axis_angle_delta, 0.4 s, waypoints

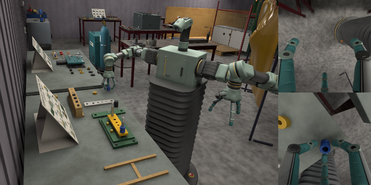R 109 -563 33, 0 0 -100, -98 22 0, 45, tips 0 -30 147, 27 15 146, -26 15 147. L 290 402 229, 0 0 -100, 0 -100 0, 142, tips 0 82 147, 71 -41 147, -71 -41 147. Base. Camera 1349 572 753, -76 -51 -41, -58 81 7

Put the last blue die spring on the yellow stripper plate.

right position: 0.0 0.0 -0.1; rotation: 0.07 -0.99 -0.09 0.1; gripper: 3.7; thumb: 0.0 0.5 0.0; index: -0.4 -0.2 0.0; middle: 0.4 -0.2 0.0
left position: 0.0 0.0 0.0
base: 0.0 0.0 0.0
